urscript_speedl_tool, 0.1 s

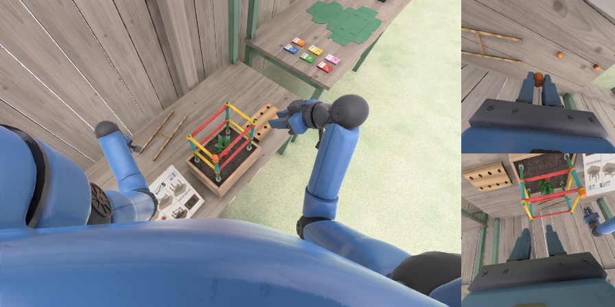R 146 521 376, -49 75 45, -67 0 -74, 32. L -475 824 407, -18 98 9, -46 0 -89, 20. Base. Camera 1738, 0 90 44, 100 0 0

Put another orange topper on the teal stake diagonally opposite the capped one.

speedl(in_tool([0.000, 0.000, 0.000, 0.00, 0.00, 0.00]), a=5) # right
rq_move(167) # right
speedl(in_tool([0.108, -0.172, -0.120, 0.10, 0.02, 0.45]), a=5) # left
rq_move(255) # left
set_base([0.000, 0.000, 0.00])
